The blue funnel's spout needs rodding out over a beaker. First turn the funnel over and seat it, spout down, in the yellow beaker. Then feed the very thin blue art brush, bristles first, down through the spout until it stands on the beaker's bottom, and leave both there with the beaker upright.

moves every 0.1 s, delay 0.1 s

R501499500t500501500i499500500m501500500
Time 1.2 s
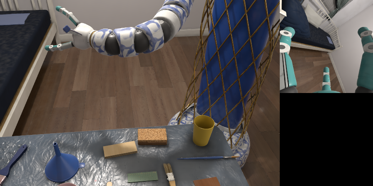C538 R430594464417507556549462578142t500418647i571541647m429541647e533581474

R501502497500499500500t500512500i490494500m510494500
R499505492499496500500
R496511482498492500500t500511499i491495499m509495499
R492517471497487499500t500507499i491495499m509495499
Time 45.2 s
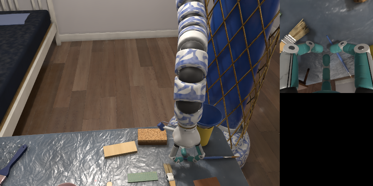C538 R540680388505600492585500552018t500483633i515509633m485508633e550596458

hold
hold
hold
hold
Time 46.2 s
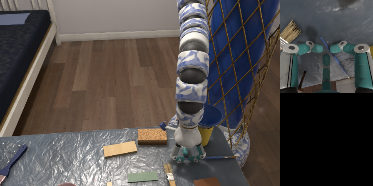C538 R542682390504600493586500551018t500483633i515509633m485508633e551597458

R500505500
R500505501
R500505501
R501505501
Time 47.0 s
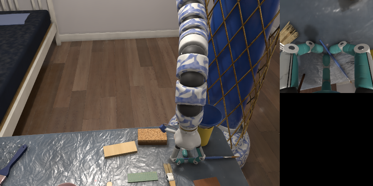C538 R541684390504600493586500551017t500483632i514508632m485508633e550597458

Ri502500501
hold
Rt500505500i496498501m504498500
hold
R501501500t500505500i496498500m504498500
R501502500t500504500i495498500m505497500
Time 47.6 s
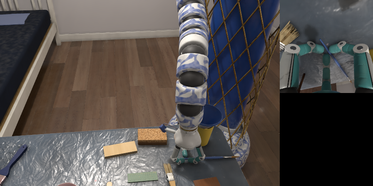C538 R542684390504600493586500551011t500487632i512507633m488507633e550597458

Rt500504500i496498500
Rt500504500i496498501m504497500
Rt500505500i501500501m505497500
Ri501500500m505498499
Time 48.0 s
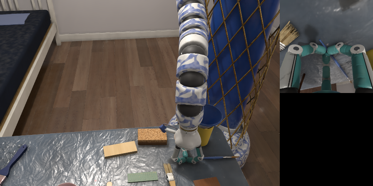C538 R541684389504600492586500551004t500491633i509506633m492504633e550597458

R501502501t500501499i498498499m502500498
Rt500502497i495496497m504498496
Ri494496497m505498496
Rt500503498i494496497m506498496
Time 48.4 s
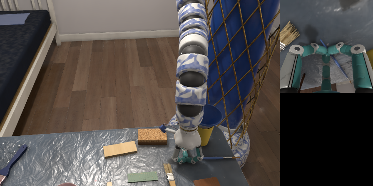C538 R542684389504600493586500551002t500492633i509506632m493503633e550597458

Rt500504497i493496496m506498495
Rt500505497m507498495
Rt500505496i492495495m508497494
R501499500
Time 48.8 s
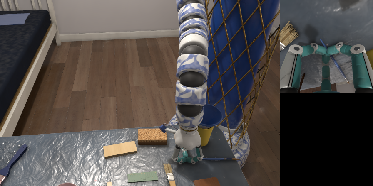C538 R542684390504600493586500551002t500492632i509505632m493503633e550597458

R500497500
R499493499
R498489497
R495486492
R492486488
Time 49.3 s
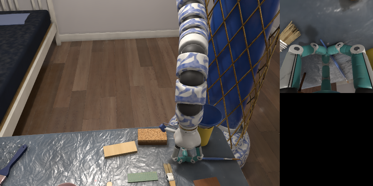C538 R541682389504600492586500551002t500492632i509505632m492502633e550596458

R489485484
R488482481499499501500
R491474481496497503500
R495463482494495505500
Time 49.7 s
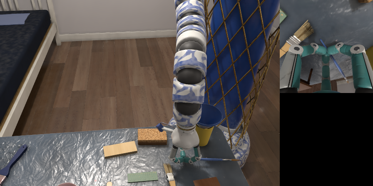C538 R537677384504600492586501552002t500492632i509505632m492502633e546590453

R501452483491493507500
R504443483488491509500
R508440487487490510500
R509437488486489512500
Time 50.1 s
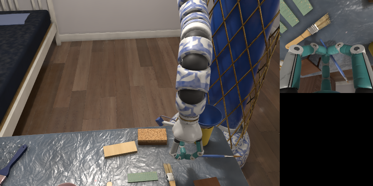C538 R537662377497598482581513558002t500492632i509505632m492502633e555589456

R509435489486489514500e541494516
R510436492486489515500e541494516
R510439495486489516500e540497518
R511442497486489517500e535502520
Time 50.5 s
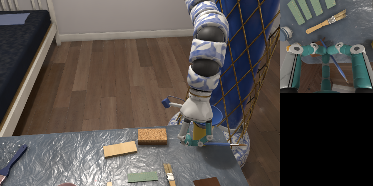C538 R539640373486593465569534564002t500492632i509505632m492502633e569588461

R511445500486489518500e533505522
R512448503486489518500
R512453507487490519500
R511455509487490519500e516516528
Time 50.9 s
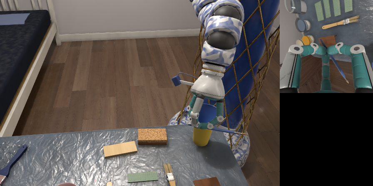C538 R542622373475582449553556564002t500492632i509505632m492502633e578590469

R512459511487491520500e504522530
R512462514487491521500e490526532
R513468517488492521500e481527535
R514470520488492521500e473524536
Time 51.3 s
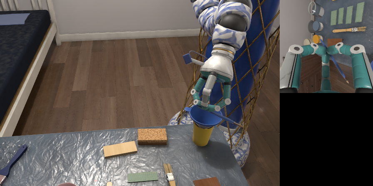C538 R545609376465568435532574560002t500492632i509505632m492502633e578597479

R515474523488493522500e467521537
R515477526488493522500e462518538
R515482529489494522500e465516539
R515487532489495522500
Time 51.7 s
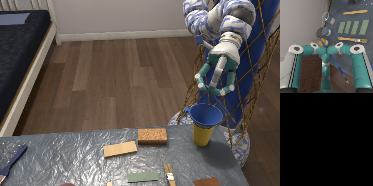C538 R549600383456549425508586551002t500492632i509505632m492502633e567603491

R516490535489496523500
R516494538489496523500
R516498540490497523500
R515502542491498522500e482517541
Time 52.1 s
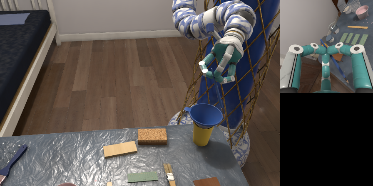C538 R553596394450528418484590541002t500492632i509505632m492502633e560609505

R514504541491499521500e483516537
R512506540492499520500e483514533
R511505533493500516500
R508505525495500512500
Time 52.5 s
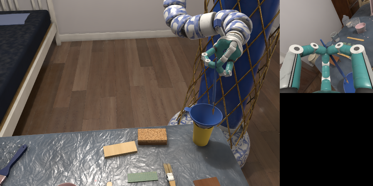C538 R558597407447508416462587532002t500492632i509505632m492502633e555613516

R505503515
hold
hold
R501500501500500501500
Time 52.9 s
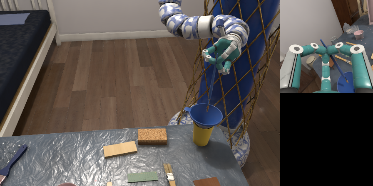C538 R559598412447501415456585529002t500492632i509505632m492502633e553614518

hold
hold
R502504499
R502510498502500501500
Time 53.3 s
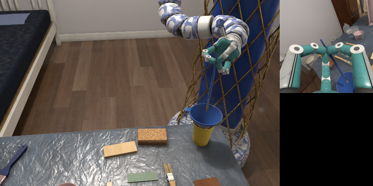C538 R559598412447501415455584529002t500492632i509505632m492502633e553614518

R503519497503500501500
R503526497504500501500
R502531498
R501534499
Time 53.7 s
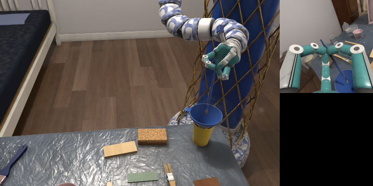C538 R560605411447503415454583532002t500492632i509505632m492502633e554617519

R500532500
R501528500e505513507
R502521500
R502517500
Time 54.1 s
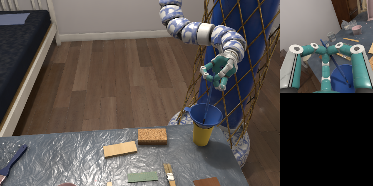C538 R559615411446503416454583532002t500492632i509505632m492502633e555621521

R502515500
R501514500
R501514500
R501515500
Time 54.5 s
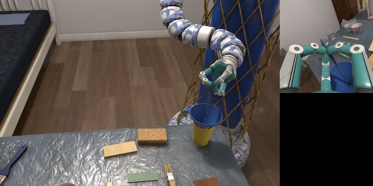C538 R559620411447503416454583532002t500492632i509505632m492502633e555623522

R501517500
R501519500
R501520500
R500521500
